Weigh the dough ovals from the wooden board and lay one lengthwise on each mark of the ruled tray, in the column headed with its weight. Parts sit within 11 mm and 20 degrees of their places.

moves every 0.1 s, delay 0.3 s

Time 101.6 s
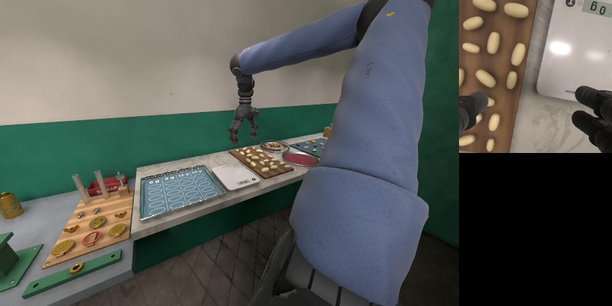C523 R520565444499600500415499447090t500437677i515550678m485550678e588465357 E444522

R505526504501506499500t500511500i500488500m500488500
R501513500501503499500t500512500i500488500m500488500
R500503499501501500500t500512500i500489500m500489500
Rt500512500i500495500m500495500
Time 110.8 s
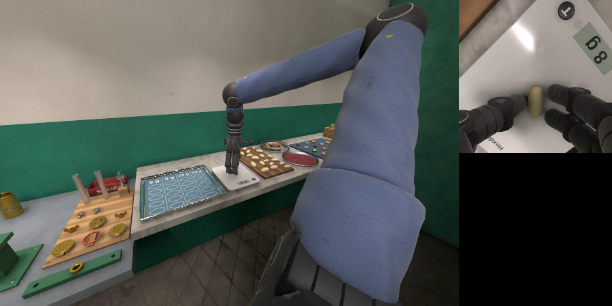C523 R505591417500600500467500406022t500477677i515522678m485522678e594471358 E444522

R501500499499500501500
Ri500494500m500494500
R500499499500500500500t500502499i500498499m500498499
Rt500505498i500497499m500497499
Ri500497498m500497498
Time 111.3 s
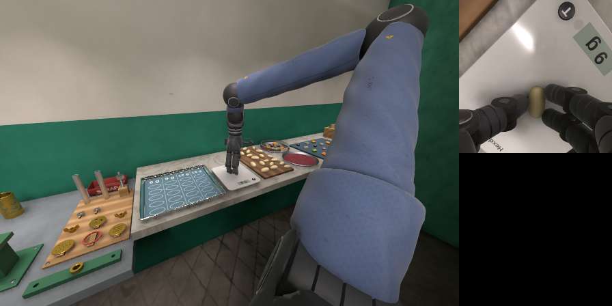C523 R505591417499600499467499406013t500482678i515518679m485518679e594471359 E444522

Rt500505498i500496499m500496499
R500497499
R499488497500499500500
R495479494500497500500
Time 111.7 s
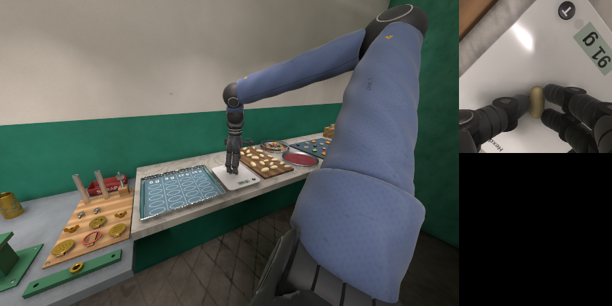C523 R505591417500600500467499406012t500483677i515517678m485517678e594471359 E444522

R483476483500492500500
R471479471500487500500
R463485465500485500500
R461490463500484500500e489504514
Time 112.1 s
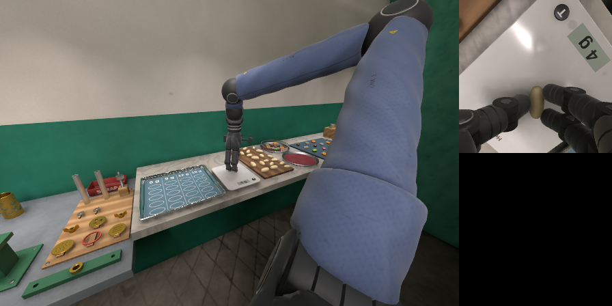C523 R500584413500600500475500403011t500483677i515517678m485517678e592467356 E444522

R461493462500484500500e488508518
R461495462499484501500e482500512
R460495461499484501500
R460497460499484501500e476499514
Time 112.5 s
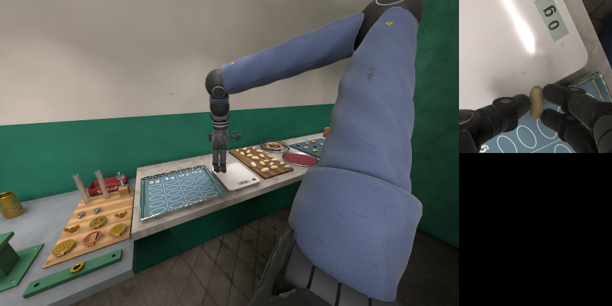C523 R483580398501600500498500400011t500483677i515517678m485517678e586465359 E444522

R460499461499484501500e476506521
R461501462499484501500e472502517
R460503462499484501500e468503518
R462506462499485501500e467507521
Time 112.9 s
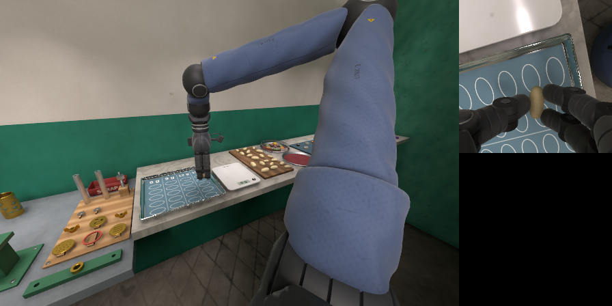C523 R468579384501600500519500402011t500483677i515517678m485517678e574463364 E444522

R468514469499486501500e469507519
R476519477499489501500e474513522
R487519486499494501500e486522526
R496515495e497522522
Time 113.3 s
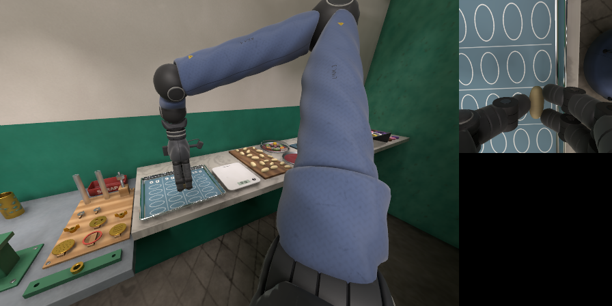C523 R453583369501600500540500408011t500483677i515517678m485517678e558462370 E444522

R500508499
hold
hold
hold
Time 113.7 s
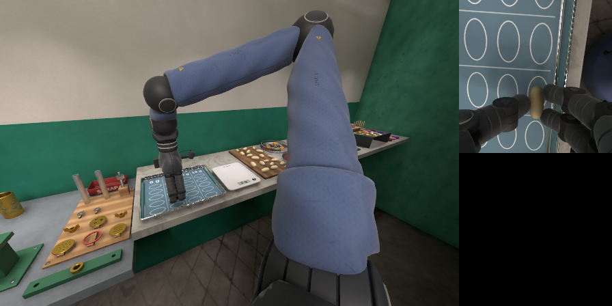C523 R449590366500600499545499411011t500483677i515517678m485517678e554468377 E444522

hold
R500501499
R499504498501499500500
R499505498
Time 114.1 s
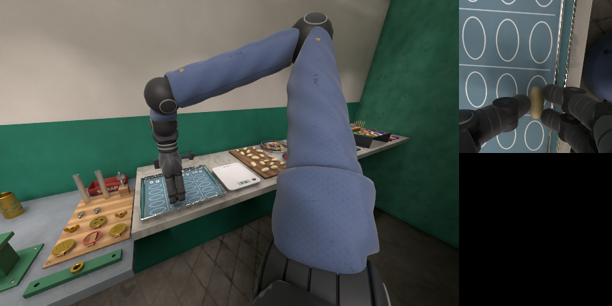C523 R449590366500600499545499411011t500483677i515517678m485517678e554468377 E444522

R499504498
R500504498
R500504498
R500503499
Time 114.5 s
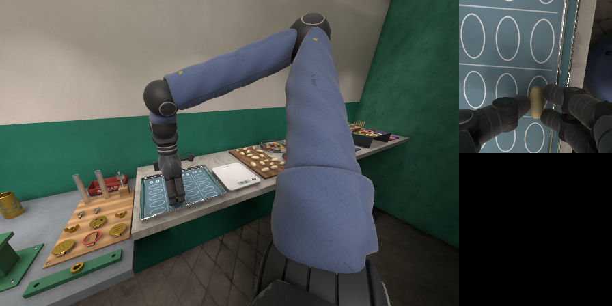C523 R448592365500600500546500411011t500483677i515517678m485517678e552468378 E444522

R500502499
R501502499
R501502499
R500501499
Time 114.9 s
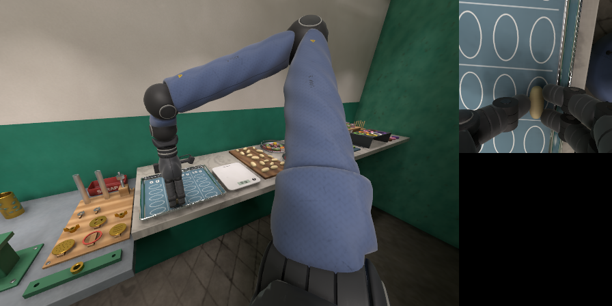C523 R448594365500600500546500411011t500483677i515517678m485517678e551469378 E444522

R500501498
R500499499
R500498499
hold
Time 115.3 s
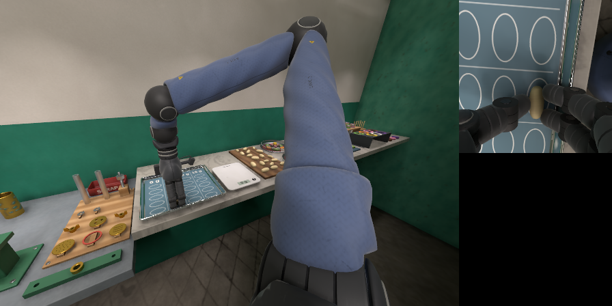C523 R449595365500600500546500411011t500483677i515516678m485516678e551469379 E444522

hold
hold
hold
Rt500503499i500498499m500498499
Rt500501500i500499500m500499500
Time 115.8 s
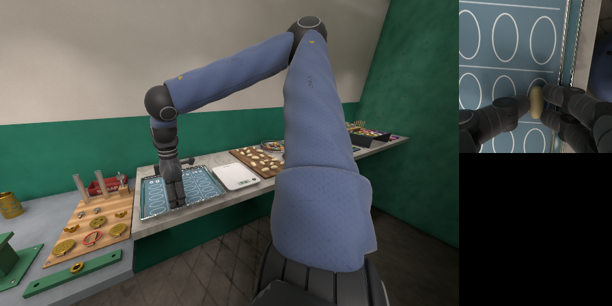C523 R448595365500600500546500411011t500483677i515516678m485516678e551469379 E444522

Rt500499500i500501500m500501500
Rt500498500i500502500m500502500
Rt500498500i500502500m500502500
hold
Rm500502500
Ri500502500
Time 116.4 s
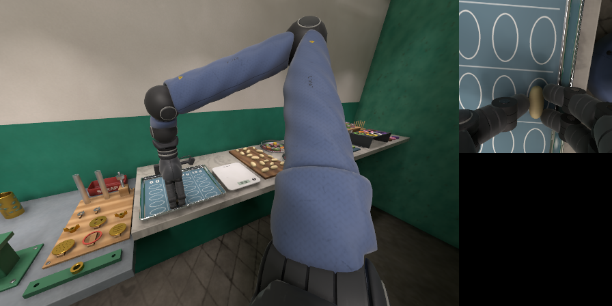C523 R448595366500600500546500411014t500481677i515518678m485518678e551469379 E444522

Rm500502500
hold
hold
R501488498t500498500i500504501m500505501
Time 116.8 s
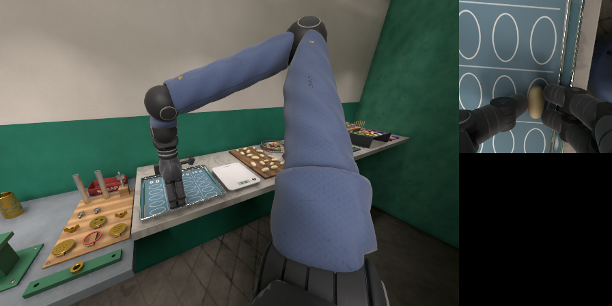C523 R448595366500600500546500411015t500480677i515518678m485518678e551469379 E444522

R505478500t500494499i500508500m500509500
R519473509i500506500m500506500
R534476519i500502500m500502500
R543482525t500499500m500499500
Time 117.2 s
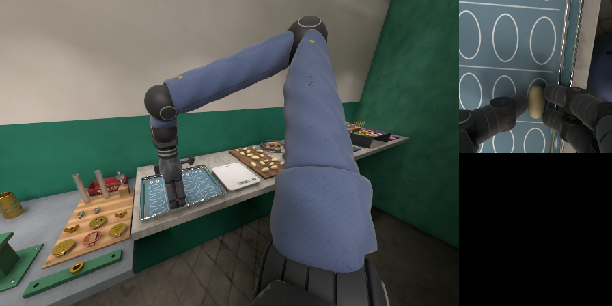C523 R449590366500600500546500411021t500478677i515522679m485522678e554468377 E444522

R546487527i500499500
R547491527500499499500
R547493527e546528498
R548495527e544529498
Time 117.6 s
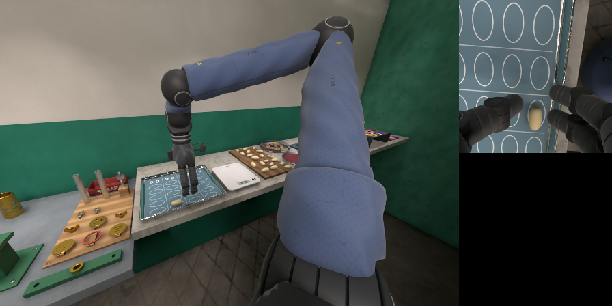C523 R466583376499600500546500411027t500475676i515524679m485524678e575474374 E444522

R548496527e541527495
R545496525e535514487
R543497524e528492472
R544497525502499498500e522471457
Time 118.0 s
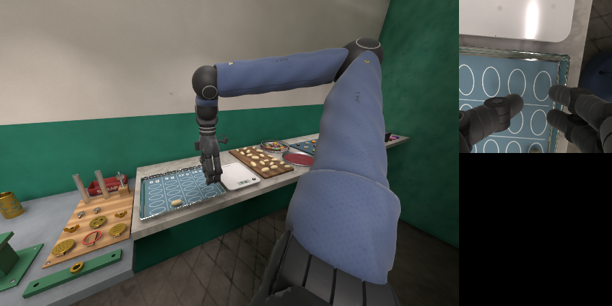C523 R483581386498600499547500412027t500475676i515524678m485524678e595487372 E444522

R546498527e516460447
R548498528e511463449
R549499528e513480463
R549500528e517496477
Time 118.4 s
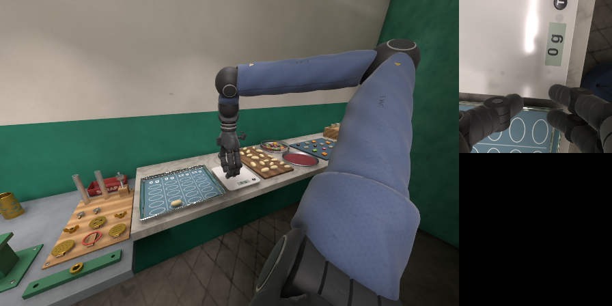C523 R502580397499600499548500412026t500475676i515524678m485524678e605478356 E444522

R549502528
R548503527
R547504527501499499500
R540506523
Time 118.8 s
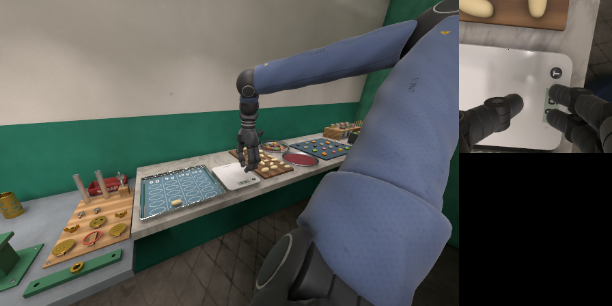C523 R523581409499600500548500412026t500475676i515524678m485524678e612474343 E444522

R531509517
R517506510
R506502503
hold
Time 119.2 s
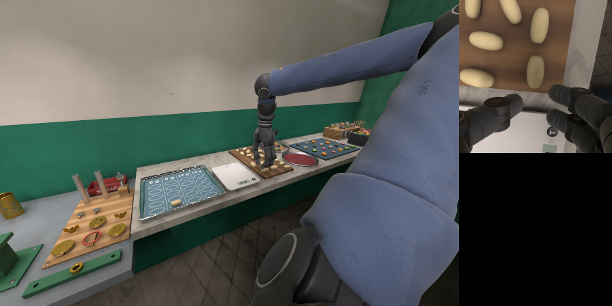C523 R543584421499600500548500412026t500475676i515524678m485524678e616475340 E444522

hold
R500506499
R499514500
R499515500
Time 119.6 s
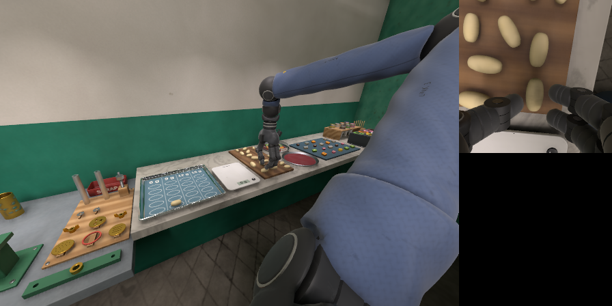C523 R544585422500600500548500412026t500475676i515524678m485524678e616475340 E444522

R499510499500501500500
R499504498
R500500499500500500500
hold
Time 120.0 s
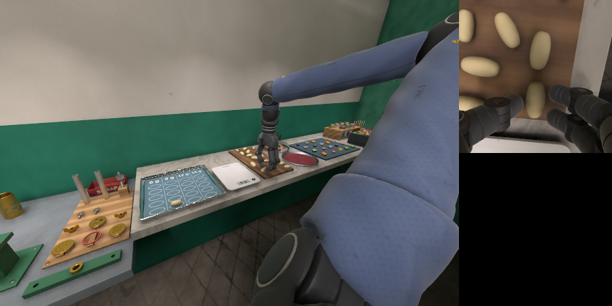C523 R544591422500600500548500412026t500475676i515524678m485524678e617478342 E444522

hold
Rt500504500i500495500m500495500
Rt500505500i500494500
Ri500494500m500495500
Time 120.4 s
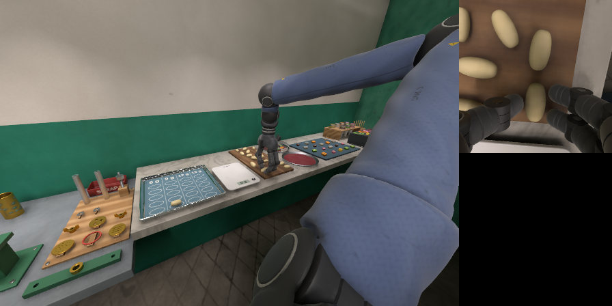C523 R544591422500600500548500412026t500475676i515524678m485524678e617478343 E444522

Rt500505500i500494500m500495500
Rt500499500i500499500m500494500
Rt500502499i500497499m500498499
R499497499t500504498i500497498m500498498
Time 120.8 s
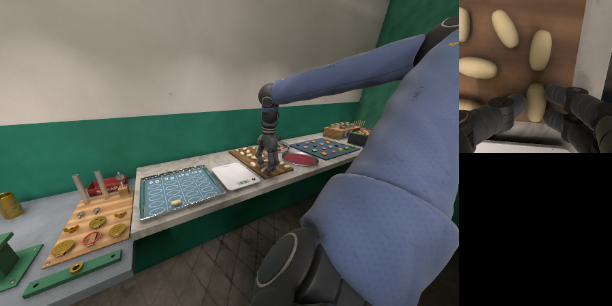C523 R544591422500600500548500412018t500479677i515519679m485519678e617478343 E444522

R498489498t500506499i500496499m500499499
R495480498t500505499i500497499m500498499
R479476496
R462477493m500497499
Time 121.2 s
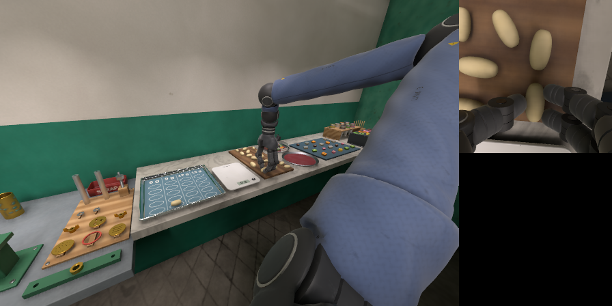C523 R543589422500600500548500412016t500480677i515518678m485518678e616478342 E444522

R452484492500501500500
R448491492
R447497493
R450502493
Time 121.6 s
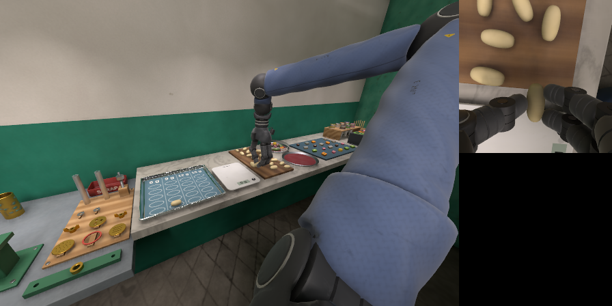C523 R530581420501600500547500412015t500480677i515518678m485518678e610474346 E444522

R459511493
R470519494
R484519497
R495515498e500509509
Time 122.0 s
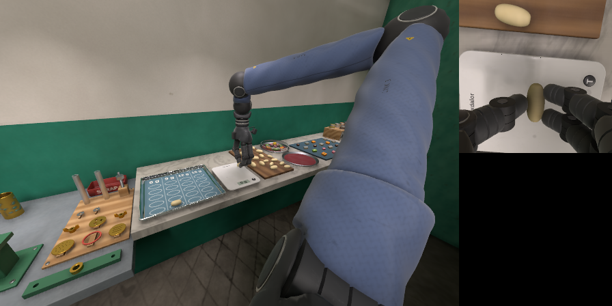C523 R509583418501600500547499412015t500480677i515518678m485518678e599474357 E444522

hold
R501500498
R500498499
hold
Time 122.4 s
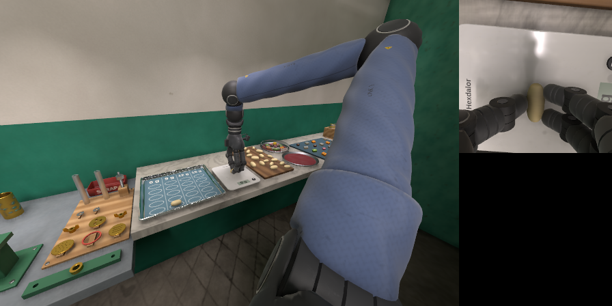C523 R505590417500600500547500412015t500480677i515518678m485518678e597476361 E444522

hold
hold
hold
R501499499
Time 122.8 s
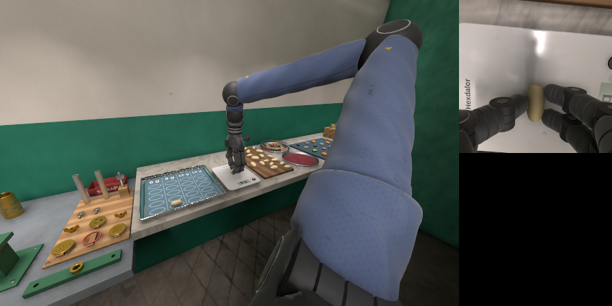C523 R505590417500600500547500412015t500480677i515518678m485518678e597476362 E444522

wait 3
Rt500502500i500498500m500499500
Rt500499500i500499500m500499500
Rt500498500i500502500m500502500
Rt500497500i500503500m500503500
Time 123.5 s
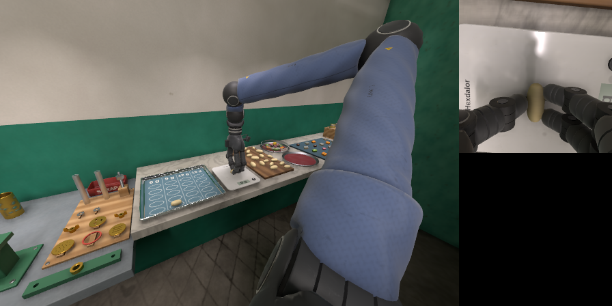C523 R505590417500600500547500412016t500480677i515518679m485518678e597477362 E444522

Rt500496500i500505500m500505500
Rt500497500i500505500
hold
hold
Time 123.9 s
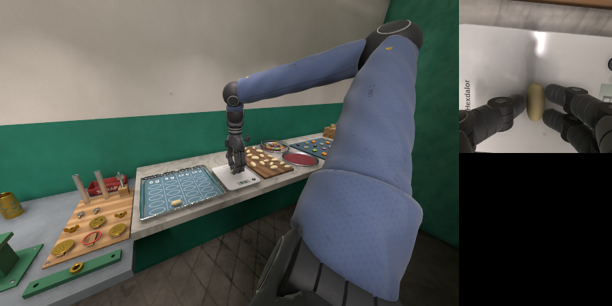C523 R505590417500600500547500412021t500477677i515520679m485521678e597477362 E444522

hold
hold
Ri500499500
hold
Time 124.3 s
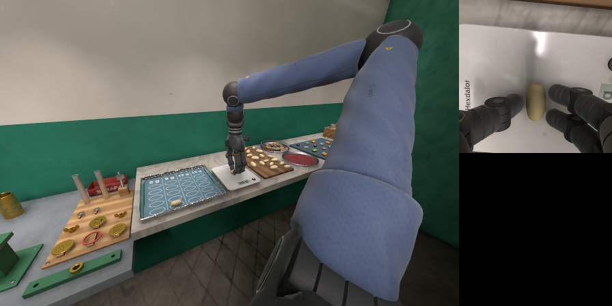C523 R505590417500600500547500412025t500475677i515523679m485523678e597477362 E444522

hold
Rt500506500i500494500m500495500
hold
Rt500506500i500494500m500495500
Rt500501500i500493500m500495500
Rt500504498i500497498m500498499
Rt500505498i500497498m500498499
R500493498t500507498i500497498m500497499
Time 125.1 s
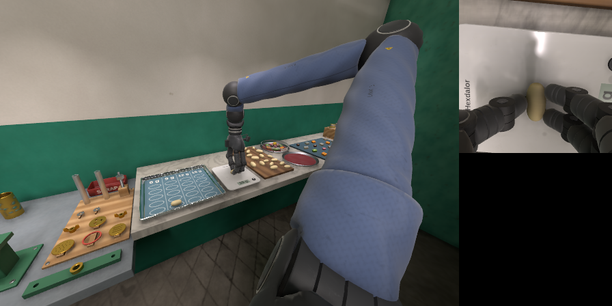C523 R505590417500600500547500412017t500480677i515519679m485519678e597477362 E444522

R498483496
R491477485501501500500i500496499m500496499
R479479469
R470487458
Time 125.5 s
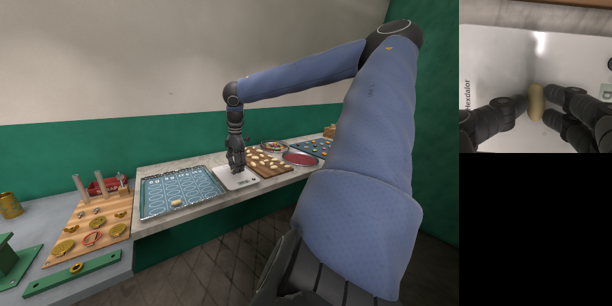C523 R505589417500600500547500412015t500481677i515518678m485519678e597475360 E444522

R467495454499501500500
R467501453
R467505453
R470512457
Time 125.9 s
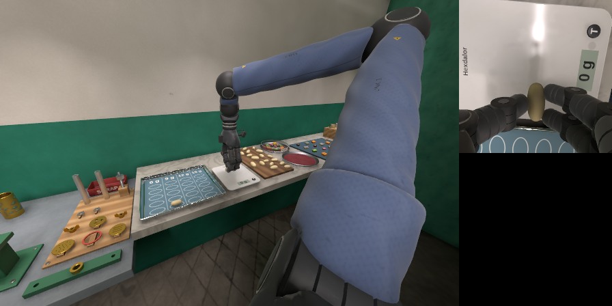C523 R494582401501600501546501411014t500481677i515518678m485518678e593471359 E444522

R475520464499501501500
R483523476
R493520488
R499513496
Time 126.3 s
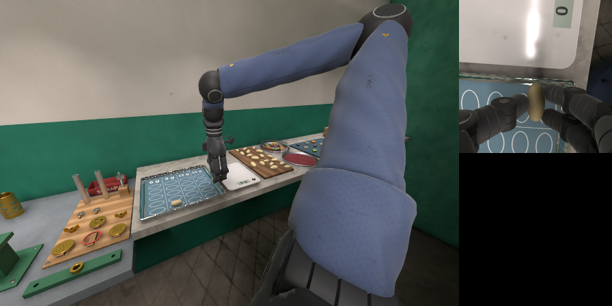C523 R482586385501600501545501411014t500481677i515518678m485518678e585470364 E444522

R500506498
hold
R500498499
hold
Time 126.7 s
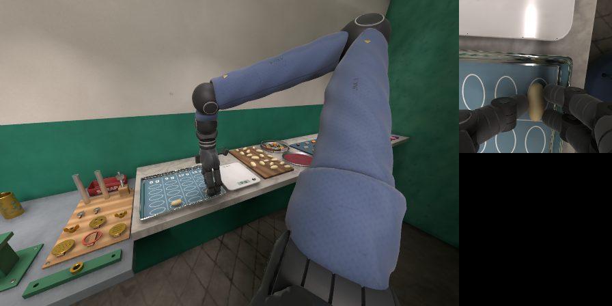C523 R479593381500600500544500410014t500481677i515518678m485518678e583472368 E444522

Rt500502499i500498499m500498499
Rt500499500i500499500m500499500
Rt500498500i500502500m500502500
Rt500498500i500503500m500503500
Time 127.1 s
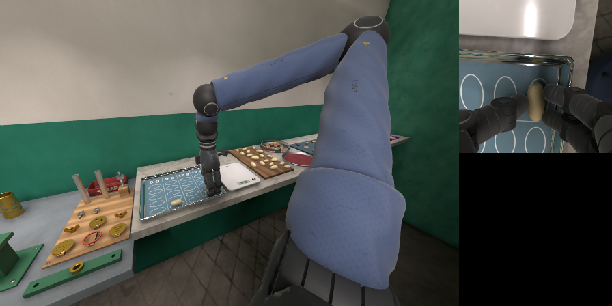C523 R479594381500600500545500410014t500481677i515518678m485518678e584473368 E444522

hold
Ri500501500m500501500
hold
Rm500499500
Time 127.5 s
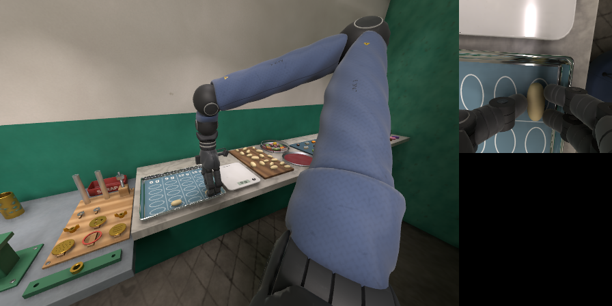C523 R479594381500600500545500410018t500479677i515519678m485520678e584473368 E444522

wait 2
R501488499501498500500t500496500i500503500m500503500
R503478502501496500500
R510476509500490500500
R518480518500484500500e516497486
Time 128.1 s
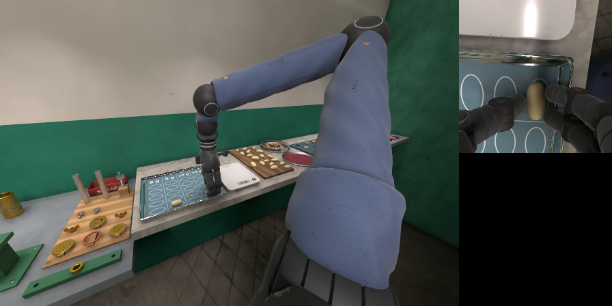C523 R479591381500600501546501411022t500477677i515521678m485521678e584472367 E444522

R523485524500482500500e517499487
R524489526500481499500e516502490
R525493526500481499500e514503492
R525494526501481499500
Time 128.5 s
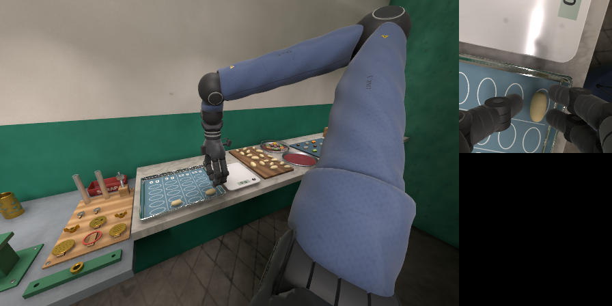C523 R486584388499600500563501422026t500475677i515523678m485523678e591470361 E444522

R525494526501481500500
R526496526501481500500
R526497526501482499500
R525497526501481499500
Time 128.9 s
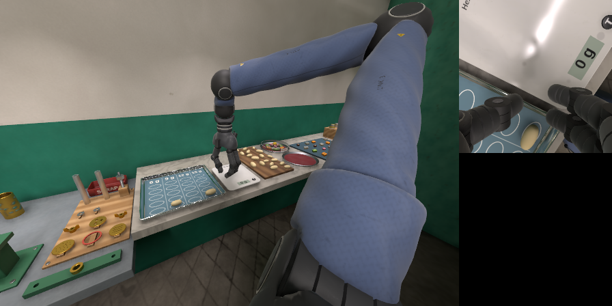C523 R496582400499600500582501443026t500475677i515523678m485523678e597471357 E444522

R525497526501481499500
R526498526501481499500
R526499526501481500500
R525500526501481500500
